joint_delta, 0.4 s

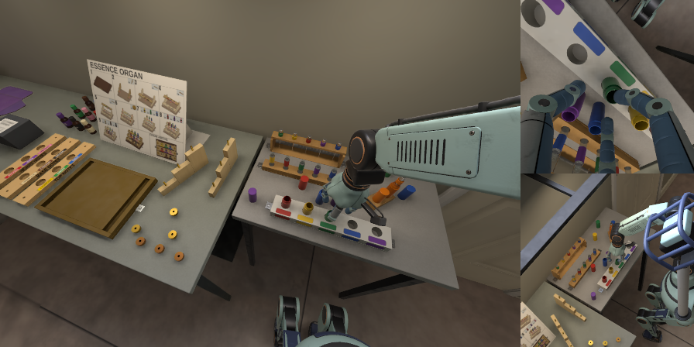R joints -10 -1 128 -4 42 -84, 328 53 85, 3 -1 -100, -11 99 -2, 46, tips 0 -39 152, 15 9 148, -32 18 152. Torso joints 202. Base. Camera 50 221 592, 58 10 -81, 16 -99 0

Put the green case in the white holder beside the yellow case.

R500501498500503501492t500520495i522514506m516491494
